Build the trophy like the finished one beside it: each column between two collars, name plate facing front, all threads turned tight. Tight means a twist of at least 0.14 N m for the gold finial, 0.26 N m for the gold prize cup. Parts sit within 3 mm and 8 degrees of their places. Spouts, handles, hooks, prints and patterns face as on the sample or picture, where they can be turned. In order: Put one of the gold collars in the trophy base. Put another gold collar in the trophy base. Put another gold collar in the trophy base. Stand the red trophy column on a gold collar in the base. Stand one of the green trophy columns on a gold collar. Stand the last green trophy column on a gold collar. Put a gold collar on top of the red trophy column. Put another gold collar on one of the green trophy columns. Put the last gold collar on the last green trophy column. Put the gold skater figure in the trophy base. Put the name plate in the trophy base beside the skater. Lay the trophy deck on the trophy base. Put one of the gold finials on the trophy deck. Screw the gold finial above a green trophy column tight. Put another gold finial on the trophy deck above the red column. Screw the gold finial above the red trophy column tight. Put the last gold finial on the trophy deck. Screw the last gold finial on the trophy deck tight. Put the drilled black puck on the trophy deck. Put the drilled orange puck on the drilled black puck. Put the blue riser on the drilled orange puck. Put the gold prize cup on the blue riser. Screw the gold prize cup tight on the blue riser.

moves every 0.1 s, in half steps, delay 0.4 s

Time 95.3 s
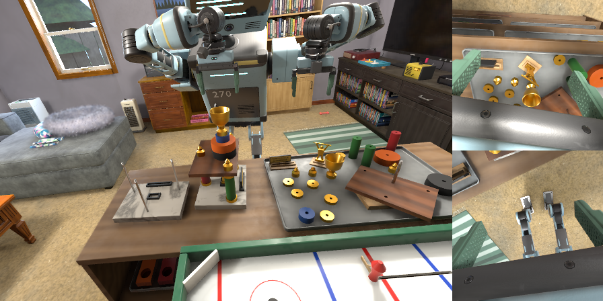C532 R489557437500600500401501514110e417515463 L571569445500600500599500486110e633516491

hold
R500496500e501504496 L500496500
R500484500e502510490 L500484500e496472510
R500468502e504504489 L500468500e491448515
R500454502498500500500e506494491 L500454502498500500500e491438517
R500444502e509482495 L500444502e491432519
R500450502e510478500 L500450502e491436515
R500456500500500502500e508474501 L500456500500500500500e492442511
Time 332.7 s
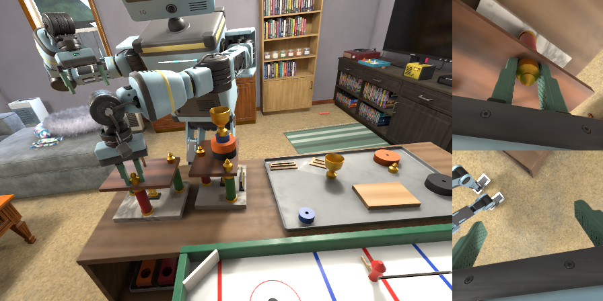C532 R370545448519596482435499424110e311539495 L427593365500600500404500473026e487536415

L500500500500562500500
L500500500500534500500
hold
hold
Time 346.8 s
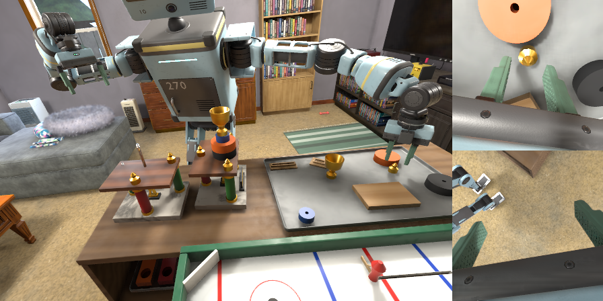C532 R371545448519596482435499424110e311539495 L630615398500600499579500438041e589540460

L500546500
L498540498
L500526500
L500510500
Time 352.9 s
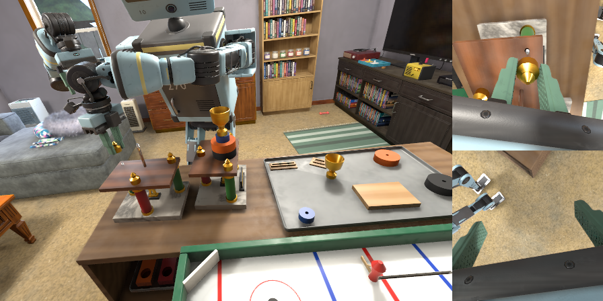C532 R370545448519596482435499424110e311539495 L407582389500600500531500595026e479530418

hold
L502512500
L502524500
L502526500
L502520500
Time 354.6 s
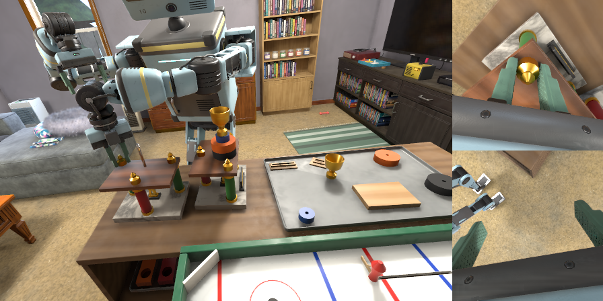C532 R370545448519596482435499424110e311539496 L408591389500600500585500552026e479537418

L500502500500608498500e496496504
L500502500500608498500
L500502500500606500500
L500502500500606500500
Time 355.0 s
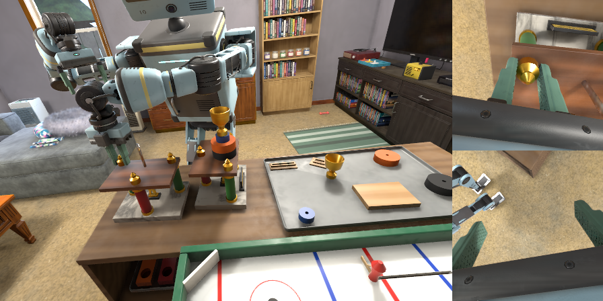C532 R370545448519596482435499424110e311539495 L408591389500600500597500477026e479537418

L500502500500606500500e498496498
L500502500500606500500
L500502500500606500500
L500502500500606500500
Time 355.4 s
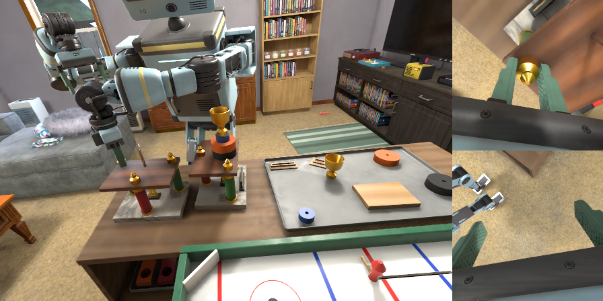C532 R371545448519596482435499424110e311539496 L407591389500600500552500414026e479536418

L500502500500606500500e500496500
L500502500500606500500
L500502500500606500500
L500502500500606500500
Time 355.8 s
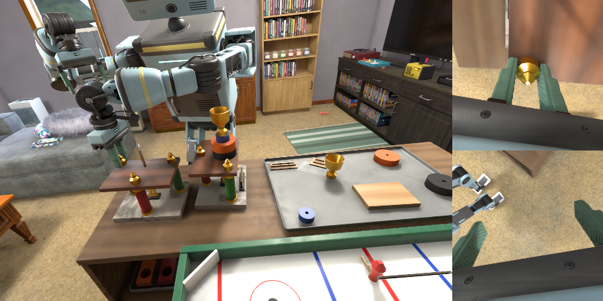C532 R370545448519596482435499424110e311539495 L407591389500600500476500403026e479536418

L500502500500608500500e502496500
L500502500500608500500
L500502500500606500500
L500502500500606500500
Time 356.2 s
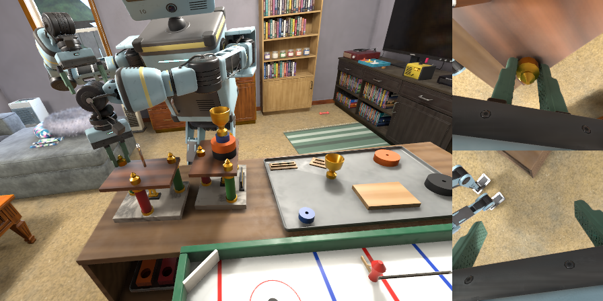C532 R371545448519596482435499424110e311539495 L408592389500600500415500448026e479536418

L500502500500606500500e502498498
L500502500500602500500
L500502500500584500500
L500502500500562500500
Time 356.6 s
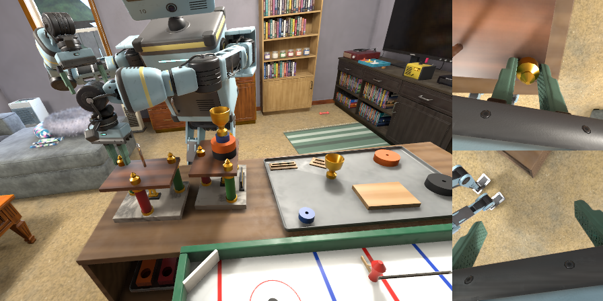C532 R371545448519596482435499424110e311539496 L408592389500600500403500524026e480536418

L500502500500534500500
hold
hold
L500502500500500500511
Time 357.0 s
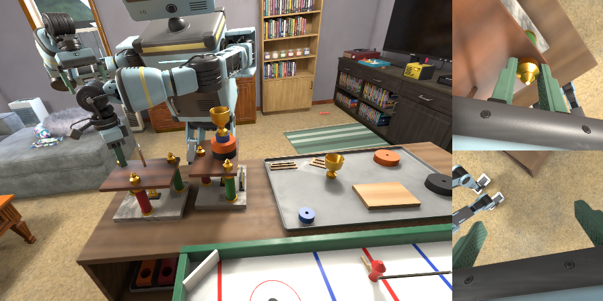C532 R370545448519596482435499424110e311539495 L408592389500600500443500582026e480536417

hold
hold
hold
L500500500500496500500
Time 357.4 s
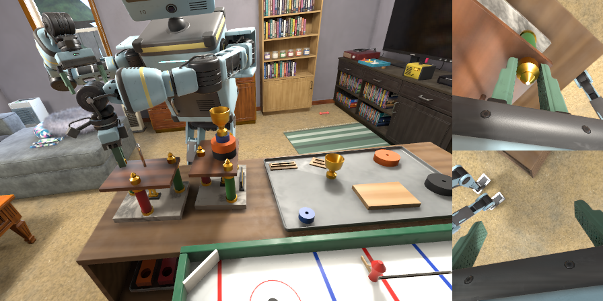C532 R371545448519596482435499424110e311539495 L408592389500600500456500590026e480536417

L500500500500478500500
L498500500500454500500e496494502
L498498500500426500500
L500498500500404500500
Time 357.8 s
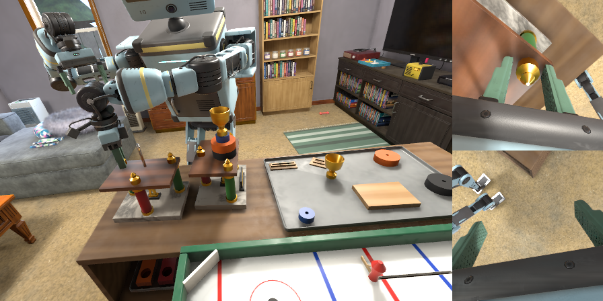C532 R370545448519596482435499424110e311539495 L408592389500600500456500590037e480536417

L502502500500396500500
L500500500500394500500e498498500
L500500500500394500500
L500500500500394500500
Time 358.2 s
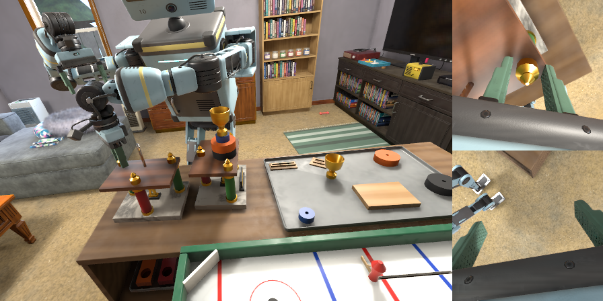C532 R370545448519596482435499424110e311539495 L407592389500600500424500565037e479535418

L500502500500392500500e498500500
L500500500500392500500
L500500500500394500500
L500500500500394500500e498498500
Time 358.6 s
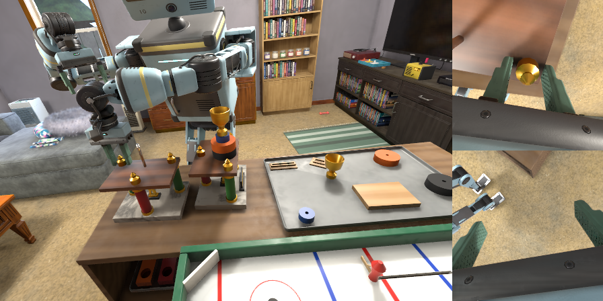C532 R370545448519596482435499424110e311539496 L408592389500600500400500492037e480536418

L500500500500394500500
L500500500500394500500
L500500500502394500500
L500500500500392500500e498498500
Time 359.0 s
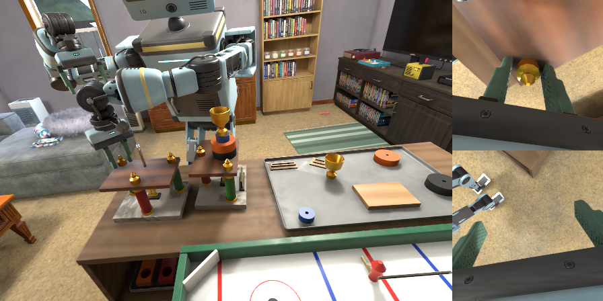C532 R370545448519596482435499424110e311539496 L408592389500600500436500423037e480536418

L500500500500394500500
L500500500500394500500
L500500500500392500500e500498502
L500500500500394500500
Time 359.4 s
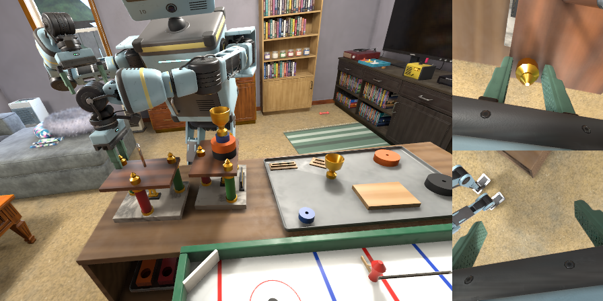C532 R370545448519596482435499424110e311539495 L408592389500600500509500400037e479537418

L500500500500394500500
L500502500500392500500
L500500500500394500500e500498498
L500500500500394500500
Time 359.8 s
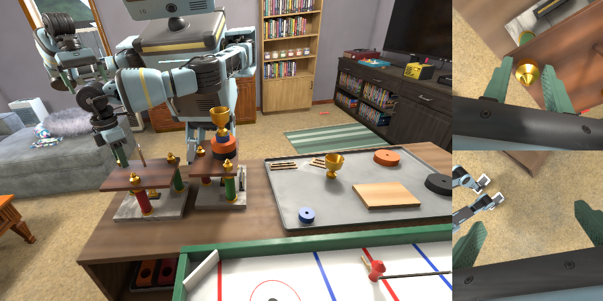C532 R371545448519596482435499424110e311539495 L408592389500600500577500437037e479536418

L500500500500394500500
L500498500500396500500
L500500500500414500500e502498500
L500500500500438500500
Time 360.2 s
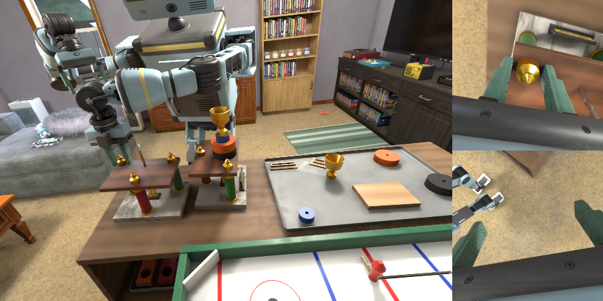C532 R370546448519596482435499424110e311539496 L408592389500600500600500510037e479537418

L500500500500468500500
L500502500500490500500
hold
L500500500500500500487
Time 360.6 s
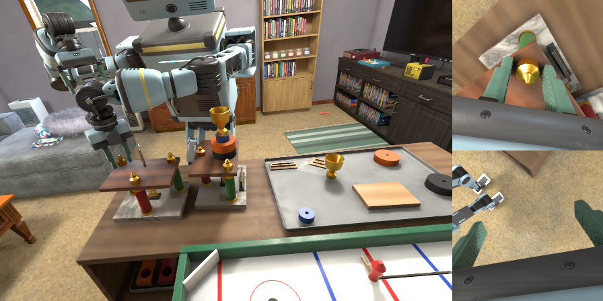C532 R370545448519596482435499424110e311539495 L408592389500600500571500571037e479537418

hold
hold
hold
L500500500500504500500
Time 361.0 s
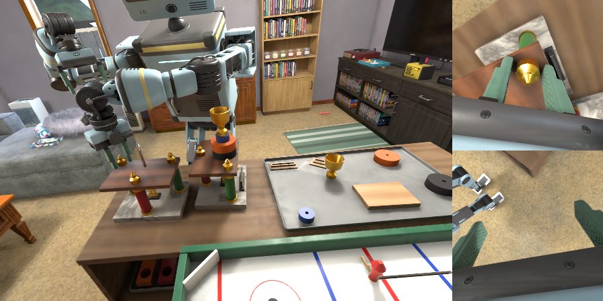C532 R371545448519596482435499424110e311539495 L408592389500600500564500577037e479537418

L500500500500522500500
L500500500500546500500
L500500500500574500500
L500500500500594500500e502494500
L500500500500604500500
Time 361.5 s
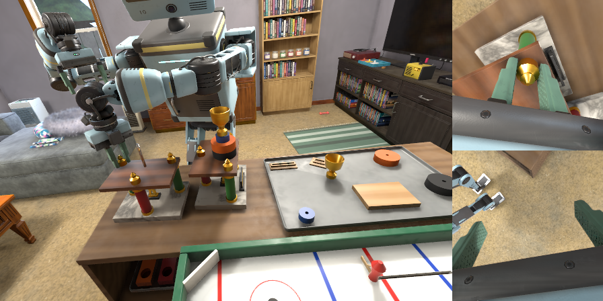C532 R371545448519596482435499424110e311539495 L408592389500600500565500576026e479537418

L500500500500606500500
L500500500500608500500
L500500500500608500500e502496500
L500500500500606500500
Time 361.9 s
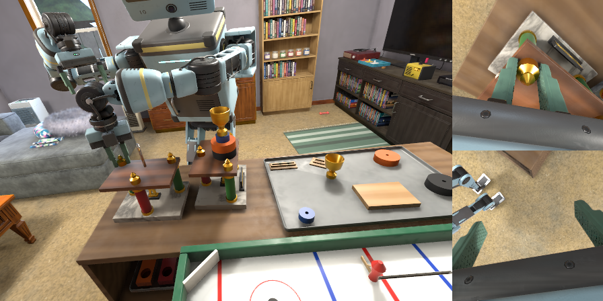C532 R370545448519596482435499424110e311539495 L408592389500600500593500536026e479537418

L500500500500606500500
L500500500500606500500
L500500500500606500500e500494500
L500500500500608500500
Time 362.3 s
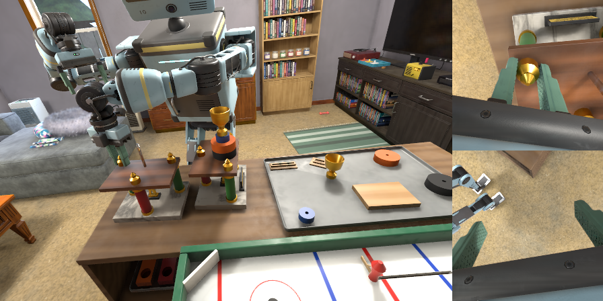C532 R370545448519596482435499424110e311539495 L408592389500600500591500459026e479537418

L500500500500608500500
L500500500500606500500
L500500500500606500500e500496500
L500500500500606500500
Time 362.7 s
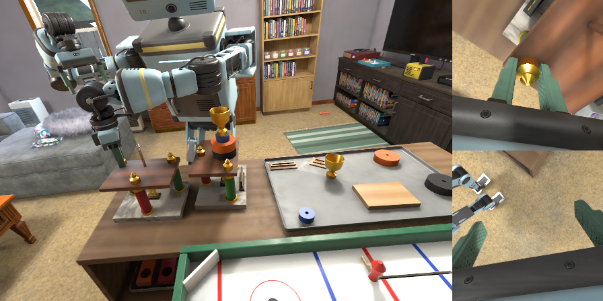C532 R371545448519596482435499424110e311539495 L408592389500600500536500407026e479536418

L500500500500606498500
L500500500500608498500
L500500500500608500500e500496498
L500500500500606500500
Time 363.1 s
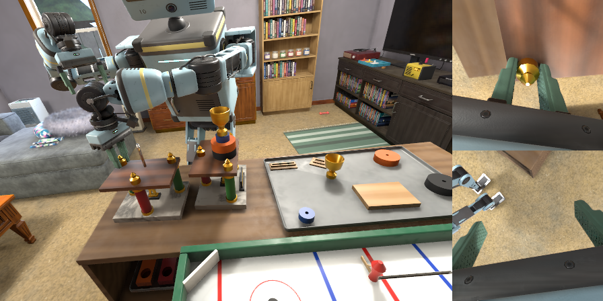C532 R371545448519596482435499424110e311539496 L408592389500600500458499409026e480536418

L500500500500606500500
L500500500500606500500
L500500500500606500500e500496500
L500500500500606500500
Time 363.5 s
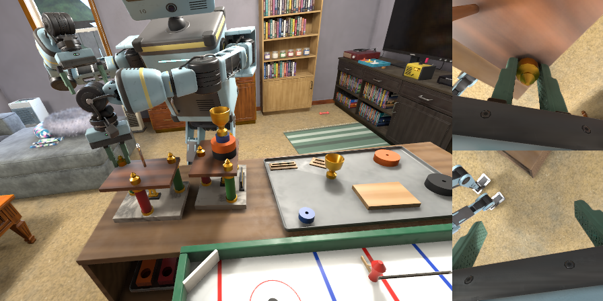C532 R370545448519596482435499424110e311539496 L408592389500600500406500466026e479536418

L500500500500604500500
L500500500500586500500
L500500500500562500500
L500500500500532500500
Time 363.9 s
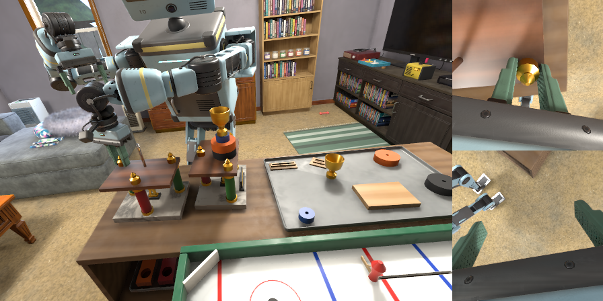C532 R371545448519596482435499424110e311539495 L408592389500600500409500542026e479536418

L500500500500512500500
hold
hold
L500500500500498500511
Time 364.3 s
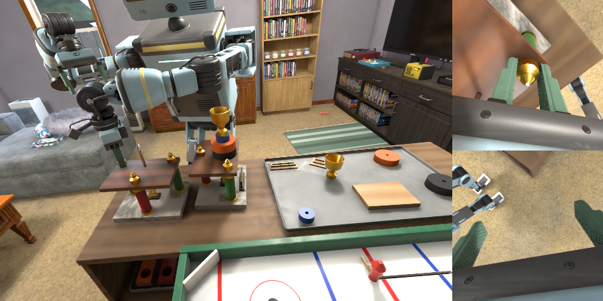C532 R371545448519596482435499424110e311539495 L408592389500600500452500588026e480536418

hold
hold
hold
L500500500500496500500
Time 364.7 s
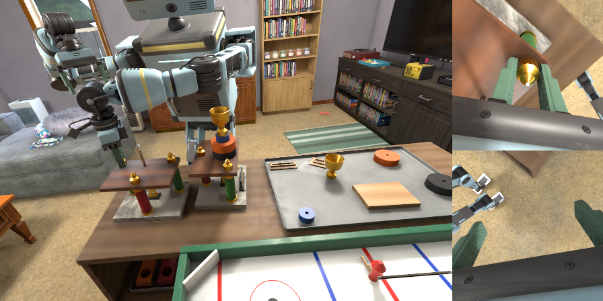C532 R370545448519596482435499424110e311539495 L408592389500600500457500590026e480536418

L500500500500478500500e498492500
L500500500500456500500
L500498500500428500500
L500500500500406500500
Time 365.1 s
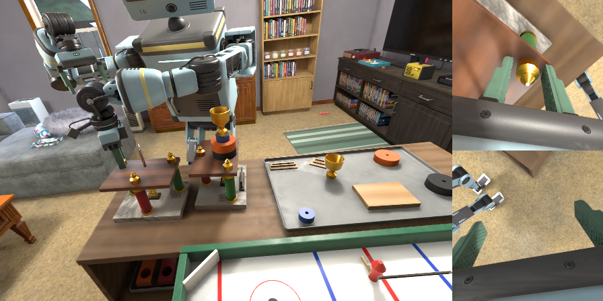C532 R370545448519596482435499424110e311539495 L408592389500600500456500590037e480536418

L500500500500396500500e498498500
L500500500500394500500
L500500500500392500500
L500500500500392500500
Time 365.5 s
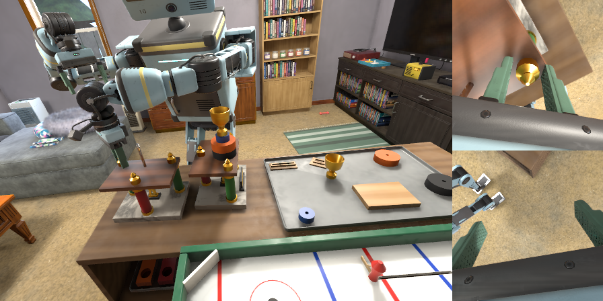C532 R370545448519596482435499424110e311539496 L408592389500600500424500565037e479536418

L500500500500394500500e500496500
L500500500500394500500
L500500500500394500500
L500500500500394500500
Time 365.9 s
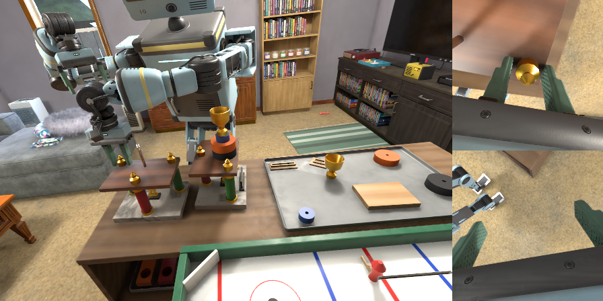C532 R370545448519596482435499424110e311539496 L408592389500600500400500491037e479536418

L500500500500392500500e500498500
L500500500500392500500
L500500500500394500500
L500500500500394500500e500500500
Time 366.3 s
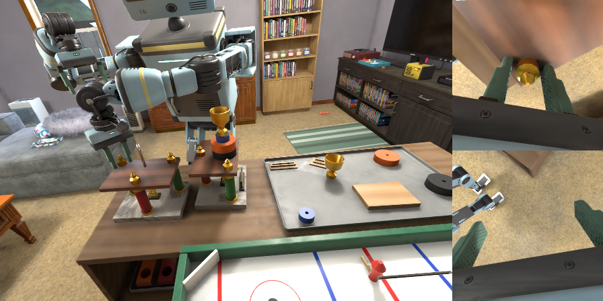C532 R370545448519596482435499424110e311539496 L408592389500600500436500423037e479536418

L500500500500394500500
L500500500500394500500
L500500500500394500500e502498502
L500500500500392500500
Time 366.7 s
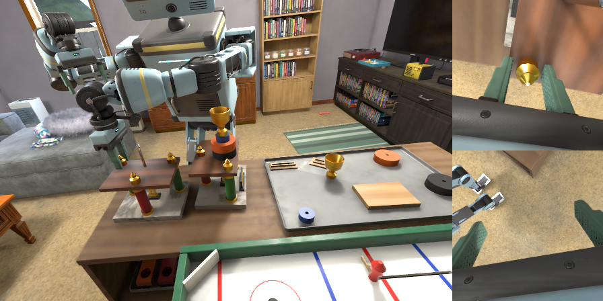C532 R370545448519596482435499424110e311539495 L408592389500600500509500400037e479536418

L500500500500392500500
L500502500500394500500
L500500500500394500500e502498498
L500500500500394500500
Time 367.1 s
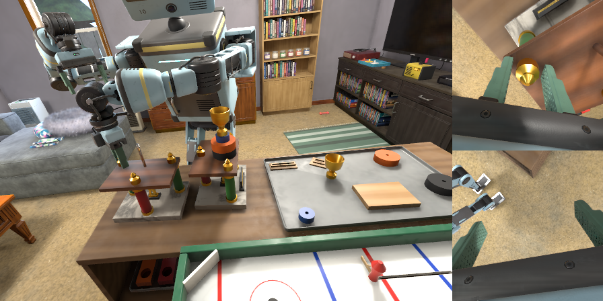C532 R371545448519596482435499424110e311539495 L408592389500600500577500436037e479536418

L500500500500394500500
L500498500498396500500
L500500500500414500500e502498500
L500500500500440500500
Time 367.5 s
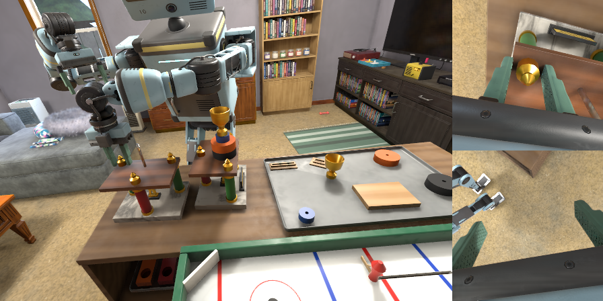C532 R370546448519596482435499424110e311539496 L408592389500600500599500510037e479537418

L500500500500468500500
L500502500500488500500
hold
L500500500500500500487
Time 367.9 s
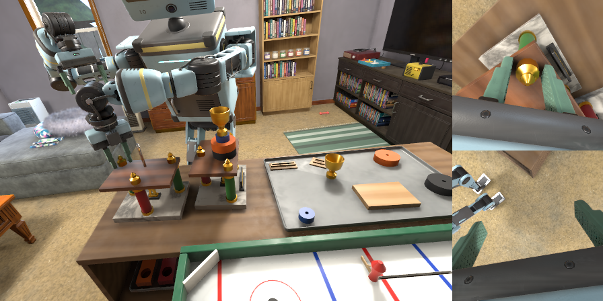C532 R370545448519596482435499424110e311539495 L408592389500600500571500571037e479537418

hold
hold
L500500500
L500500500500504500500
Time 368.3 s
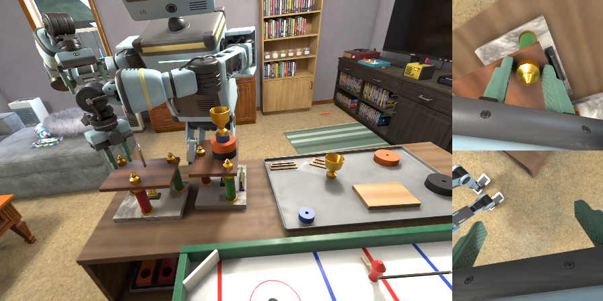C532 R371545448519596482435499424110e311539495 L408592389500600500564500577037e479537418

L500500500500522500500
L500500500500546500500
L500500500500574500500
L500500500500594500500e502494500
L500500500500604500500
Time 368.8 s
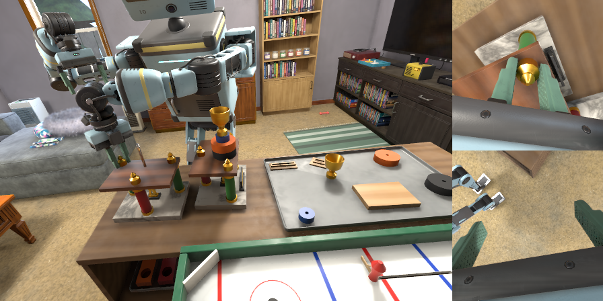C532 R370545448519596482435499424110e311539495 L408592389500600500565500576026e479537418

L500500500500608500500
L500500500500608500500
L500500500500606500500e502496500
L500500500500606500500
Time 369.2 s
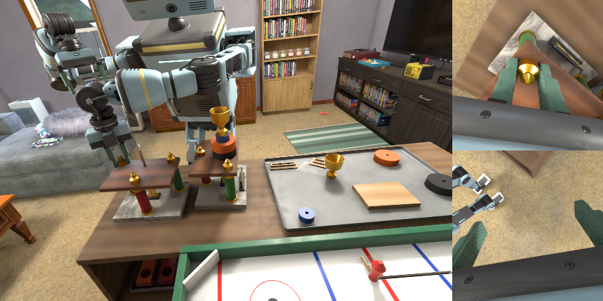C532 R370545448519596482435499424110e311539495 L408592389500600500593500536026e479537418

L500500500502606500500
L500500500502608500500
L500500500500606500500e500494498
L500500500500606500500
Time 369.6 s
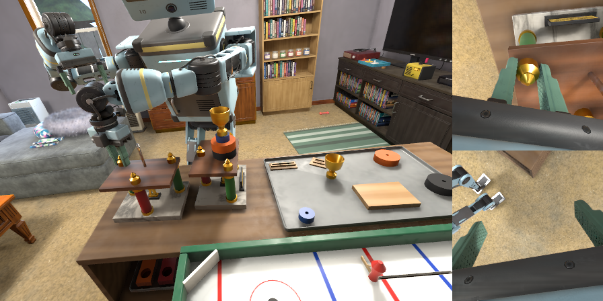C532 R370545448519596482435499424110e311539495 L408592389500600499591500459026e479537418

L500500500500608500500
L500500500500608500500
L500500500500606500500e500496500
L500500500500606500500
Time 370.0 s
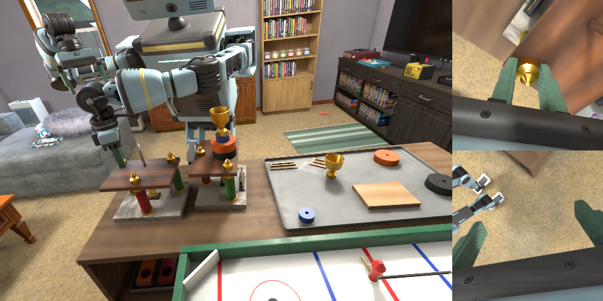C532 R370545448519596482435499424110e311539495 L408592389500600500535500406026e479536418

L500500500500606500500
L500500500500608500500
L500500500500608500500e500496500
L500500500500606500500
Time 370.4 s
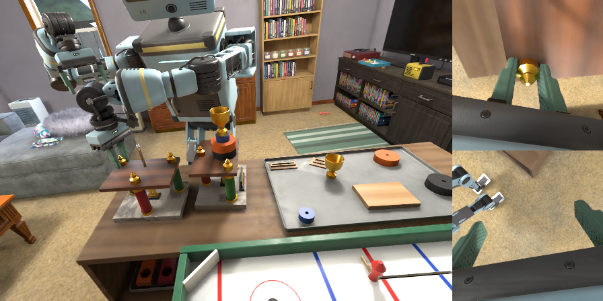C532 R370545448519596482435499424110e311539495 L408592389500600500458500409026e479536418

L500500500500606500500
L500500500500606500500
L500500500500606500500e498494500
L500500500500608500500
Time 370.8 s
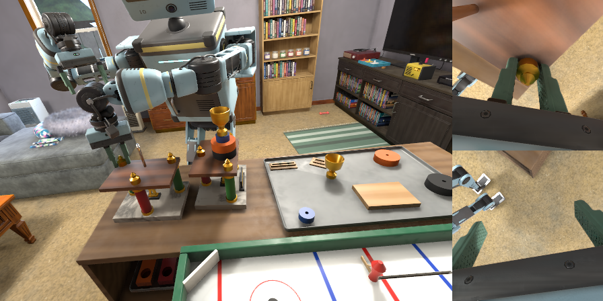C532 R371545448519596482435499424110e311539495 L408592389500600500406500466026e479536418

L500500500500604500500
L500500500500584500500
L500500500500562500500
L500500500500534500500
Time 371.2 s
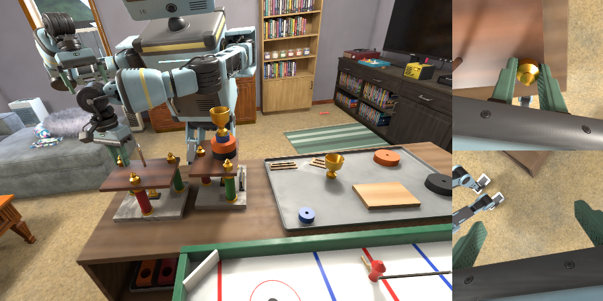C532 R371545448519596482435499424110e311539495 L408592389500600500409500542026e479536418

hold
hold
L500500500500500500511
hold
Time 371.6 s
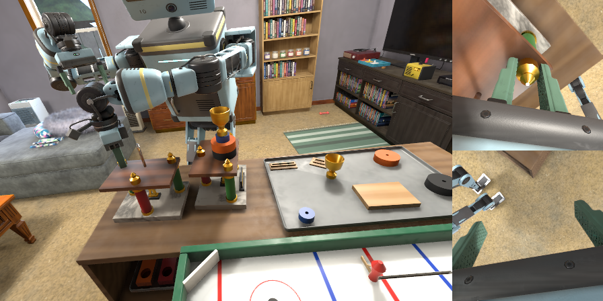C532 R370545448519596482435499424110e311539496 L408592389500600500452500588026e479536418

hold
hold
L500500500500496500500
L500500500500478500500
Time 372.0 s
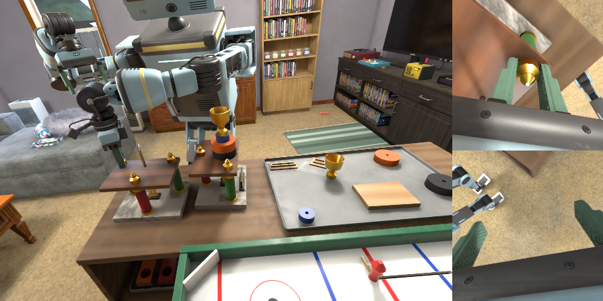C532 R370545448519596482435499424110e311539496 L408592389500600500456500590032e479536418

L500500500500454500500e498494500
L500500500500426500500
L500500500500406500500
L500500500500396500500
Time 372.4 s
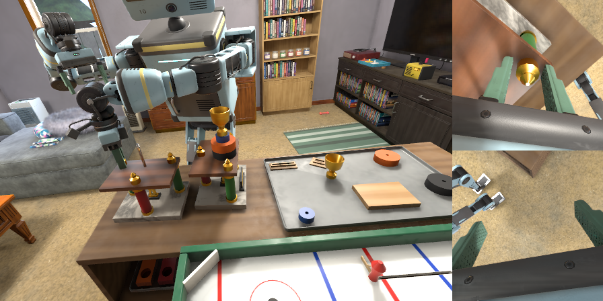C532 R370545448519596482435499424110e311539496 L408592389500600500454500589037e479536418

L500500500500394500500e498496498
L500500500500394500500
L500500500500394500500
L500498500500394500500
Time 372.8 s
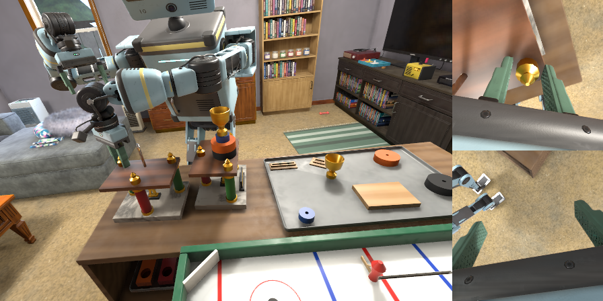C532 R371545448519596482435499424110e311539496 L408592389500600500413500549037e479536418

L500500500500392500500e498498502
L500500500500392500500
L500500500500394500500
L500502500502394500500e498500500
